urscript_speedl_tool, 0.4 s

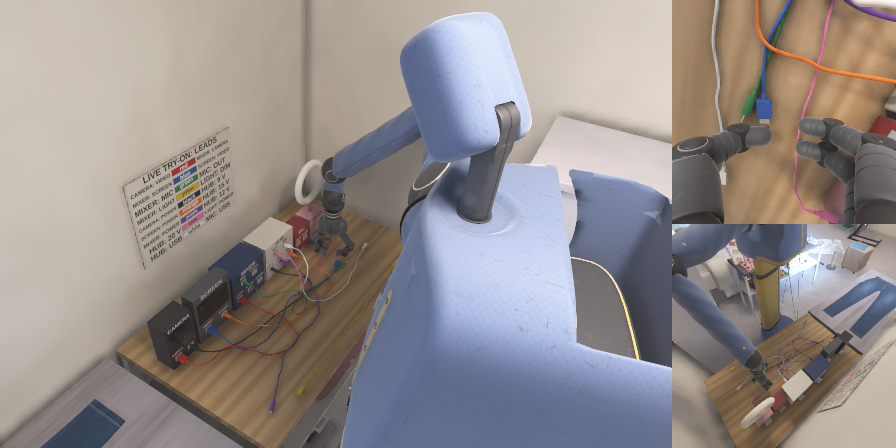R 35 1201 1372, 1 100 4, -96 0 29, 29, tips 0 -26 159, 15 26 160, -15 26 161. Base. Camera 1234, 3 61 79, 100 -4 0

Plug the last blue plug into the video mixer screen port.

speedl(in_tool([-0.035, -0.067, 0.032, 0.00, 0.04, -0.08]), a=5)
rq_move(206)
set_thumb([0.000, 0.000, 0.000])
set_index([0.000, 0.000, 0.000])
set_middle([0.000, 0.000, 0.000])
set_base([0.000, 0.000, 0.000])
